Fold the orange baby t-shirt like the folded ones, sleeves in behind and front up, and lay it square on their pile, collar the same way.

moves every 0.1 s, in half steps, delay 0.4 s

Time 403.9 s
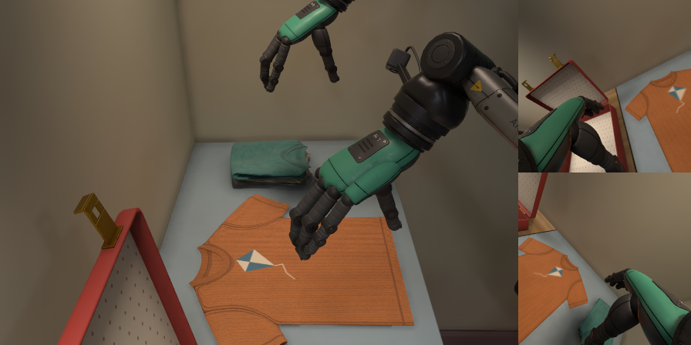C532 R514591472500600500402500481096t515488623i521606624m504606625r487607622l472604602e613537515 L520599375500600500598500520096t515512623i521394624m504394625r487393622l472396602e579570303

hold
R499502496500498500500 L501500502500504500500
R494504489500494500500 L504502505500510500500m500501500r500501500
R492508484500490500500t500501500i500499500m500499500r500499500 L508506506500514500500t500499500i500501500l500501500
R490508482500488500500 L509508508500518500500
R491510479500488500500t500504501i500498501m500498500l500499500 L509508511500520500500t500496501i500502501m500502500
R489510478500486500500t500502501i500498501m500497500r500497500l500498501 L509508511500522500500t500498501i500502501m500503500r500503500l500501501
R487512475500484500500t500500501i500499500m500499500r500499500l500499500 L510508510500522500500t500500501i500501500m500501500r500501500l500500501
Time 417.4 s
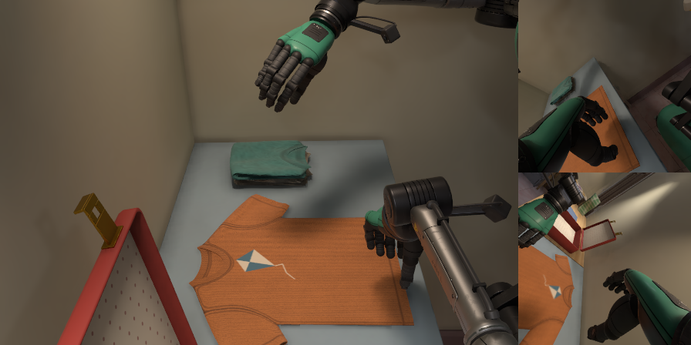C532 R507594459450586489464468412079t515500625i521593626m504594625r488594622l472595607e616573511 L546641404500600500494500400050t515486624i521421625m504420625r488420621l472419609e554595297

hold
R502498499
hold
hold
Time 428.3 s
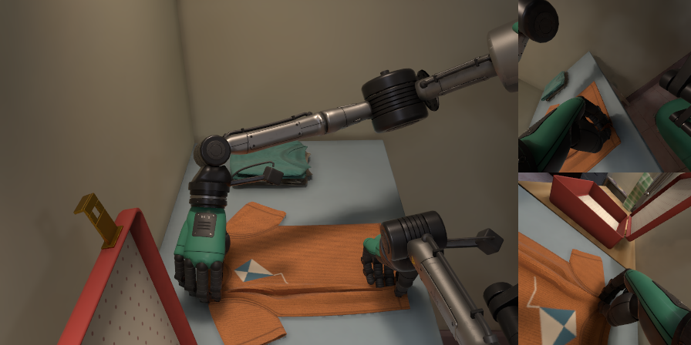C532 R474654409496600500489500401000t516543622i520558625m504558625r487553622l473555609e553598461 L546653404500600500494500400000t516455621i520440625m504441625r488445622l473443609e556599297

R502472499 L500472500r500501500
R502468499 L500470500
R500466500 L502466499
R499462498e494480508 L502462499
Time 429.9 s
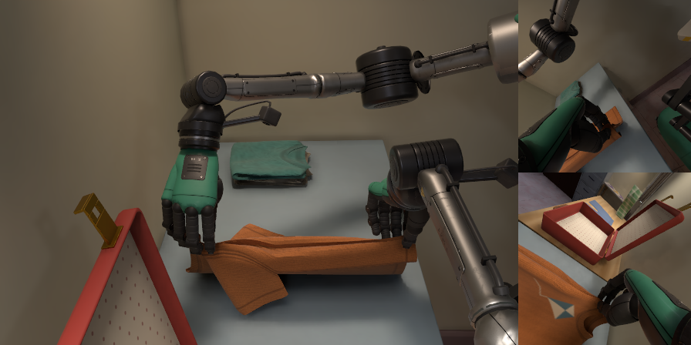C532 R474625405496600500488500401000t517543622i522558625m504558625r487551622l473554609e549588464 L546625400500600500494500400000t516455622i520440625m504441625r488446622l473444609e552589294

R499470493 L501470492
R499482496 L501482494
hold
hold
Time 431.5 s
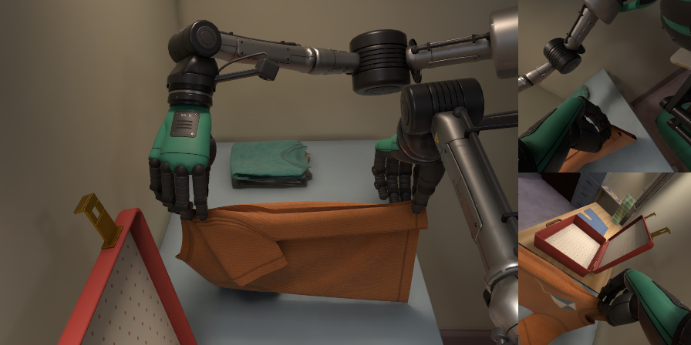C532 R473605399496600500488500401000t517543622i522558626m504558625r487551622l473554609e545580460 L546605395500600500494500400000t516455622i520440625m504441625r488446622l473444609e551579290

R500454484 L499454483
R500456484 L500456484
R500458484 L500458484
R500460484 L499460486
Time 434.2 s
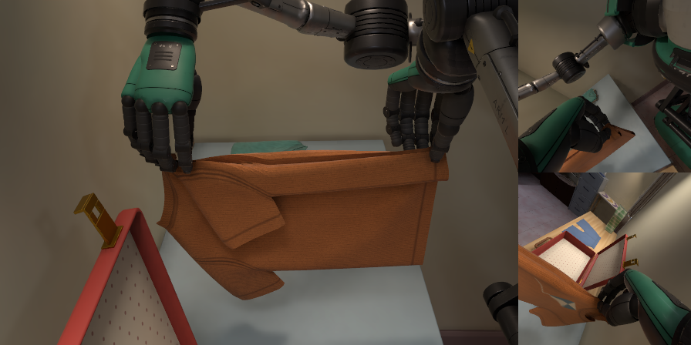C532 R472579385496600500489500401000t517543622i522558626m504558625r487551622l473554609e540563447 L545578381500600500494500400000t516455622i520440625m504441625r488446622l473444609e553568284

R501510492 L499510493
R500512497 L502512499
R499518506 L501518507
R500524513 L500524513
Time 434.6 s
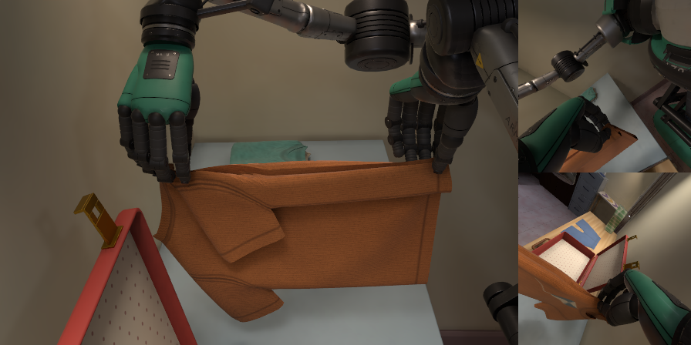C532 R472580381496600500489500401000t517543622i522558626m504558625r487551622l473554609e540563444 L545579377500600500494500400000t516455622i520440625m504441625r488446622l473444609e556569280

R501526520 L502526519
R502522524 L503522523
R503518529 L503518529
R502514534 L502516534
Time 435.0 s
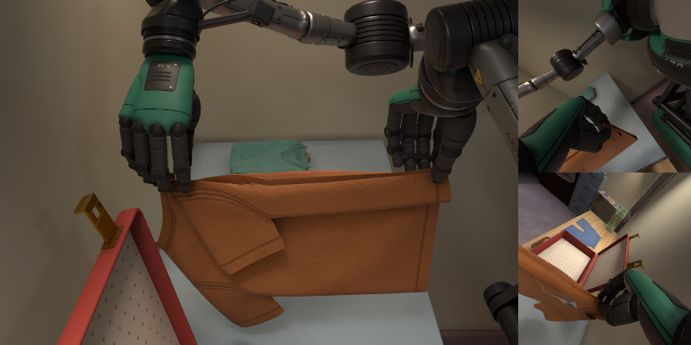C532 R472583381496600500489500401000t517543622i522558626m504558625r487551622l473554609e540565445 L545583377500600500494500400000t516455622i520439625m504441625r488446622l473444609e557570280

R503514541 L503516541
R504516546 L504516546
R504516546e509510536 L504516546e478498533
R503518544 L504518543
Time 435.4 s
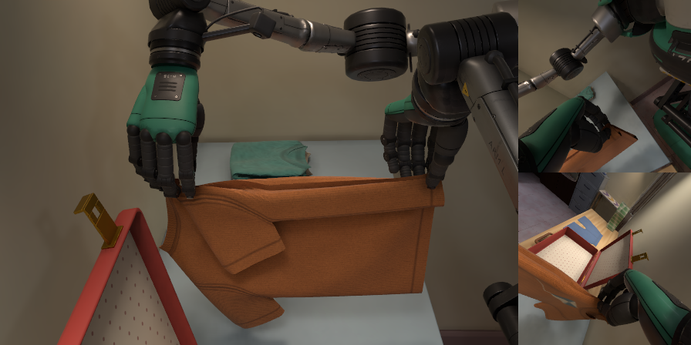C532 R472588387496600500489500401000t517543622i522558626m504558625r487551622l473554609e541569449 L545587382500600500494500400000t516455622i520440625m504441625r488446622l473444609e555572282

R502522543 L505520540
R503526539 L503524539
R502528537 L502526540
R502528537 L503530539
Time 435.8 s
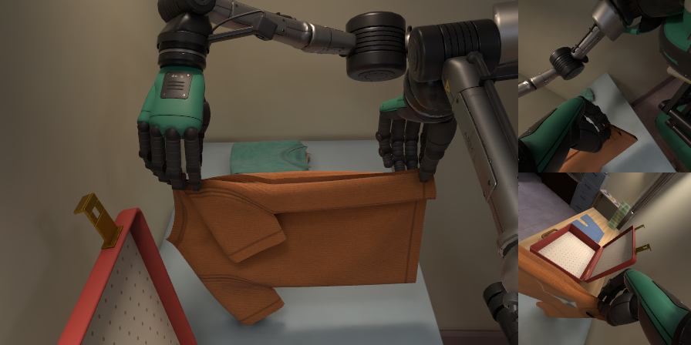C532 R473592396496600500489500401000t517543622i522558626m504558625r487551622l473554609e542572456 L546591391500600500494500400000t516455622i520440625m504441625r488446622l473444609e550573289

R502528537 L504530536
R502528537 L502528534
R502528534 L504528533
R503528532 L503528532
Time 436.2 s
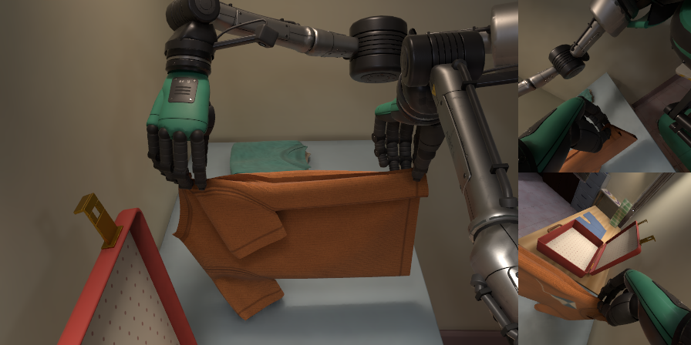C532 R473597404496600500489500401000t517543622i522558626m504558625r487551622l473554609e545575462 L546596400500600500494500400000t516455622i520440625m504441625r488446622l473444609e547575296

R501528530 L504526530
R501526530 L503526529
R502524527 L502526527
R502522524 L503524526
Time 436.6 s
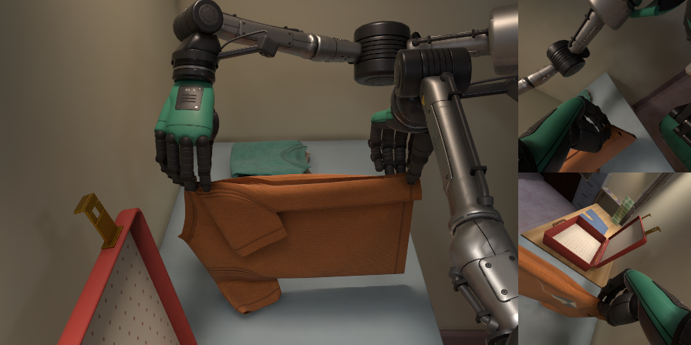C532 R474603412496600500489500401000t517543622i522558626m504558625r487551622l473554609e547579467 L547603407500600500494500400000t516455622i520440625m504441625r488446622l473444609e545577302

R502522524 L503522523
R502522522 L502520522
R501520517 L502520519
R503518516 L503518516
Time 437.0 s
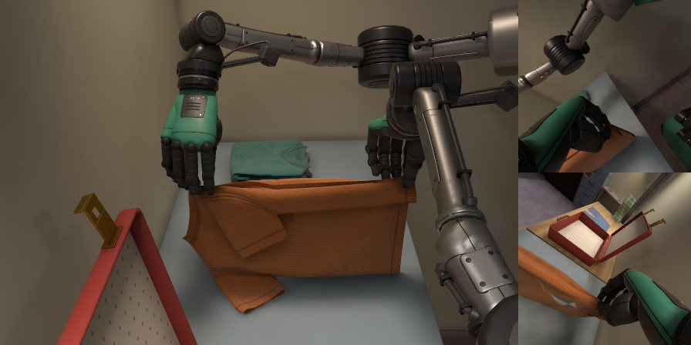C532 R474609418497600500489500401000t517543622i522558626m504558625r487551622l473554609e550582470 L547608413500600500494500400000t516455622i520440625m504441625r488446622l473444609e544580307

hold
R501502504 L500502503
hold
hold
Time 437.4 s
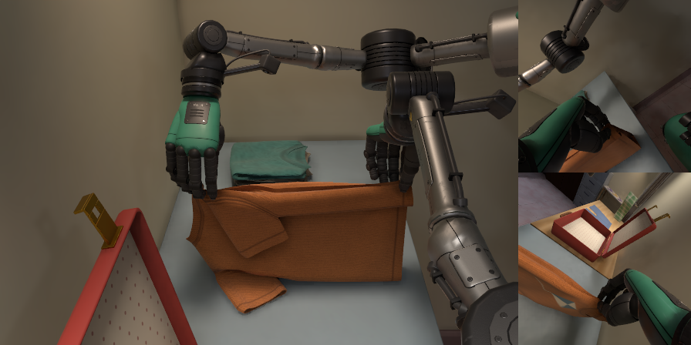C532 R474614422497600500489500401000t517543622i522558626m504558625r487551622l473554609e552584472 L548613418500600500494500400000t516455622i520440625m504441625r488446622l473444609e543582311

hold
hold
hold
hold
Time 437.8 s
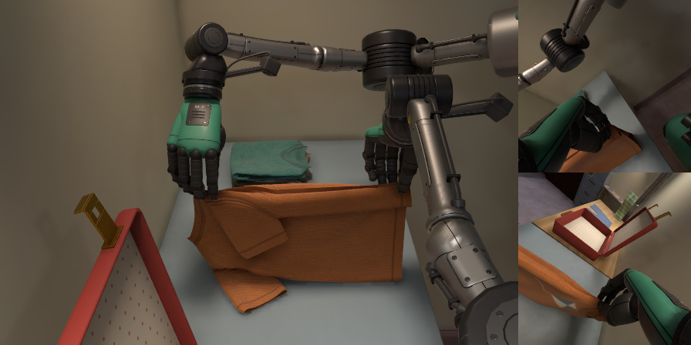C532 R475614423497600500489500401000t517543622i522558626m504558625r487551622l473554609e552584473 L547614418500600500494500400000t516455622i520440625m504441625r488446622l473444609e543583312

hold
hold
hold
hold
R501504507 L502504509
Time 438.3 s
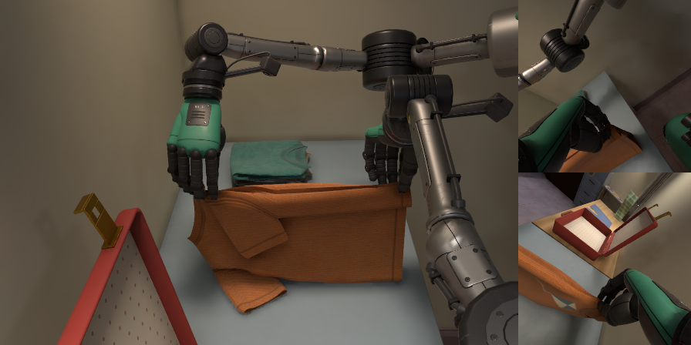C532 R475614423497600500489500401000t517543622i522558626m504558625r487551622l473554609e552584473 L547614418500600500494500400000t516455622i520440625m504441625r488446622l473444609e543583312

R501508517 L502508519
R502512524498500501500 L502512524
R502514527 L503514526e495498522
R501516530497500500500 L504516527
R503516532496500501500e512502518 L501518530
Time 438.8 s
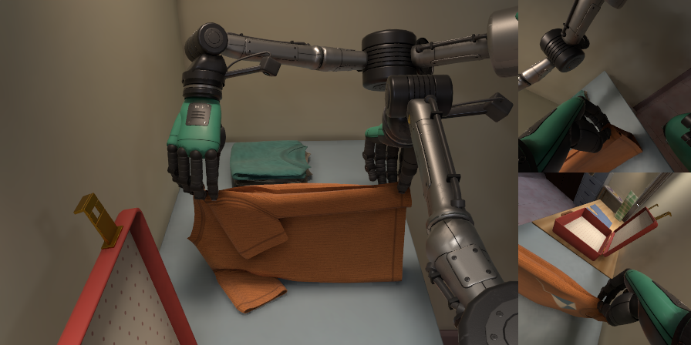C532 R475615423497600500489500401000t517543622i522558626m504558625r487551622l473554609e552584473 L547614419500600500494501400000t516455622i520440625m504441625r488446622l473444609e543583313

R502518534 L503520532
R502520534498500501500 L502520534
R502524534498500501500 L504524536
R502524537497500503500 L504526536
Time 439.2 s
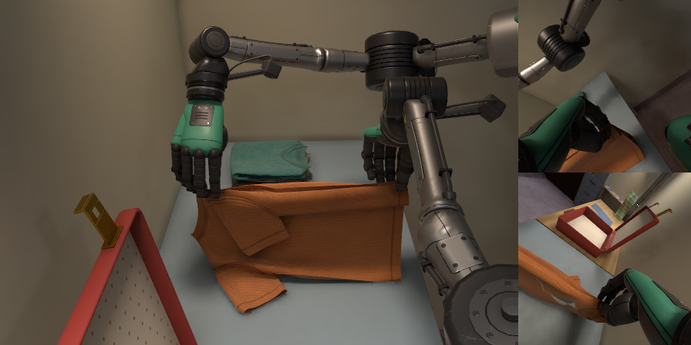C532 R475618429496600499489498401000t517543622i522558626m504558625r487551622l473554609e554586476 L548617424500600500494500400000t516455622i520440625m504441625r488446622l473444609e542583318

R503526539496500501500 L502526537
R503528539496500501500 L503526539
R503530539497500503500 L503530539
R503532539497500503500 L504532536
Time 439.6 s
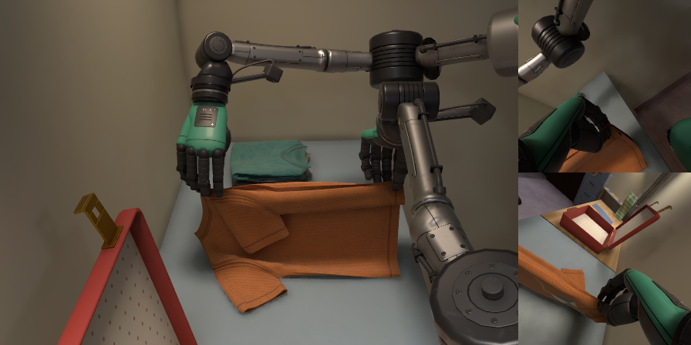C532 R475622436495600497489496401000t517543622i522558626m504558625r487551622l473554609e557587479 L548622431500600500494500400000t516455622i520440625m504441625r488446622l473444609e542585324

R502532537497500503500 L504532536
R502534537497500503500 L504532536
R502534537497500503500 L504532536
R504532536497500503500 L502534534
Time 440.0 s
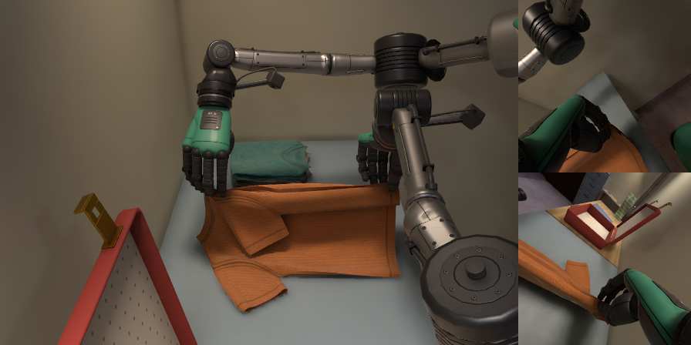C532 R476628444494600494489493401000t517543622i522558626m504558625r487551622l473554609e560589481 L549628440500600500494500400000t516455622i520440625m504441625r488446622l473444609e543587332

R502530534498500504500 L502532534
R501530533498500504500 L503528532
R503528532 L503526532
R503526529498500501500 L503524529
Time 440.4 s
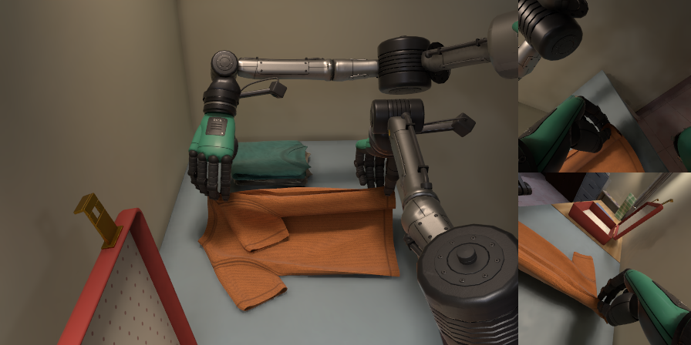C532 R476635452492599491489491401000t517543622i522558626m504558625r487551622l473554609e562591482 L549635447501600500494500400000t516455622i520440625m504441625r488446622l473444609e545590339

R502524527497500503500 L502524527
R502522524 L503522526
R503520523500500503500 L502520524
R502518522 L502518522
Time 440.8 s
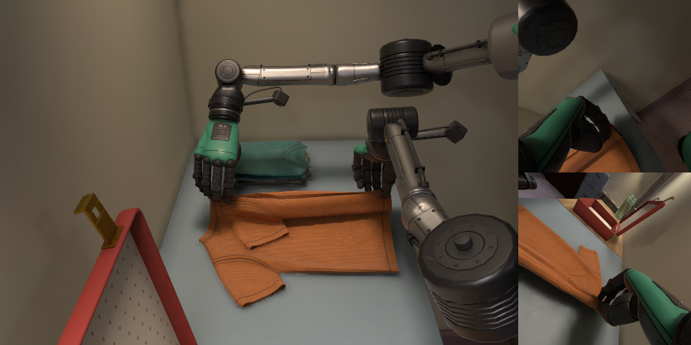C532 R477642459490599490490489401000t517543622i522558626m504558625r487551622l473554609e563592483 L550641454500600500494500400000t516455622i520440625m504441625r488446622l473444609e548592346

R501516520498500501500 L502516519
R500514516 L501514517
R501512514498498501500 L501512514e504496517
R500510513 L503510513
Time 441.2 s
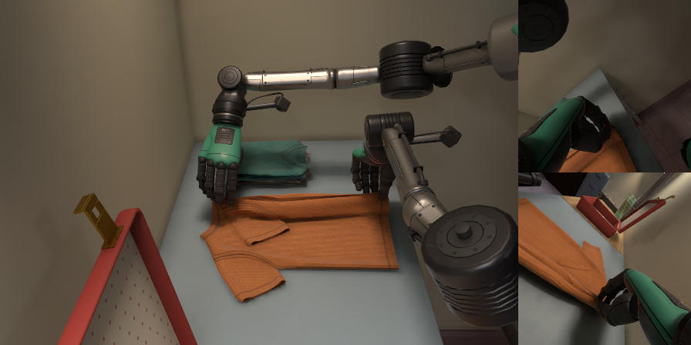C532 R477647464489599488490487401000t517543622i522558626m504558625r487551622l473554609e563593482 L550646460500600500494500400000t516455622i520440625m504441625r488446622l473444609e550594352

R501506507 L501506507
hold
hold
R500498500
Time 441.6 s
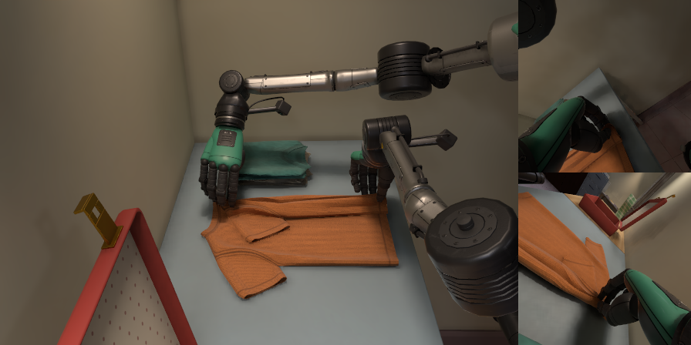C532 R477650468488598487490486401000t517543622i522558626m504558625r487551622l473554609e561593481 L550650463500600500494500400000t516455622i520440625m504441625r488446622l473444609e552594356

hold
hold
R500500503t502522489i498483493 L501500502t502482492i500516495m500506498
R500502503t500510496i498490496m500495498r500503500l500503500 L500500503t502485493i500514495
Rt498497501i499498499m500499500r500506500l500505500 L501502504t501490496i500511496m500504498r500499500l500499500
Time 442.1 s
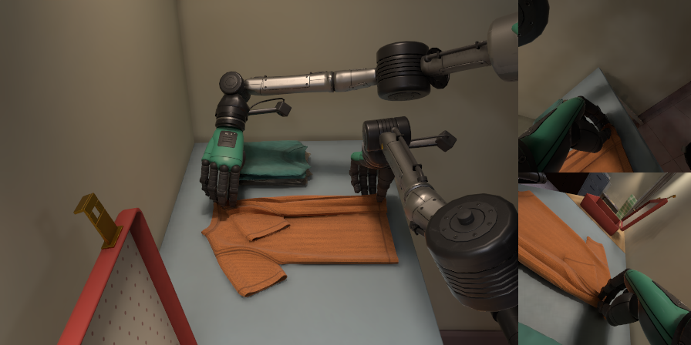C532 R478651469488598487491486401000t517543622i522558626m504558625r487551622l473554609e561593480 L550650464500600500494500400000t516455622i520440625m504441625r488446622l473444609e553594357

R500502500t498491502i499502500m500502500r500508500l501506500 Lt500502500i500505498m500501499r500496500l500496500
R500502503t498489502i500503500m500503500r500507500l500506500 L503502503t499510502i501500500m500498500r500494500l500494500
Rr500504500 Lt499511502l500494500
R501500502t500495501i500504500m500504500r500504500l499505500 L500500503t499513502i501496500m500496500r500495500l500494500
R501500502i500502500 L500500503t500506501i500497500m500498500l500497500
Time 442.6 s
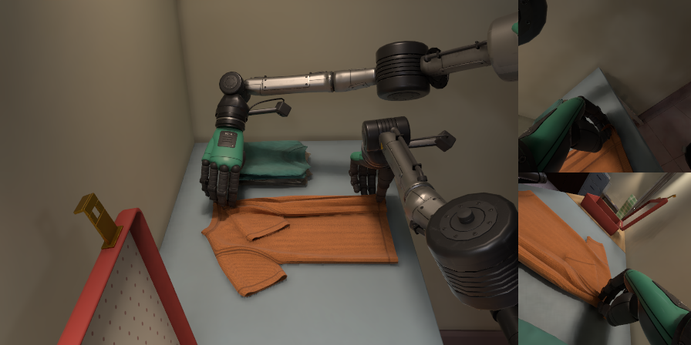C532 R477651470488598487491486401001t516542623i521558625m504558625r487554622l473556609e560592480 L550651465500600500494500400000t516455622i520440626m504441625r488445622l473444609e553594358

R501500504t501496500i500504500m500505500r500505500l500506500 L501500504t500505500i500495500m500495500r500495500l500495500
R501498504t500499500i500502500m500502500r500502500l500502500 L501500504t500501500i500498500m500497500r500497500l500498500
R501498504t500495500i500506500m500505500r500505500l500506500 L501498504t500505500i500494500m500494500r500494500l500494500
R501498504t500498500i500502500m500501500r500502500l500502500 L501498504t500502500i500498500m500498500r500498500l500498500
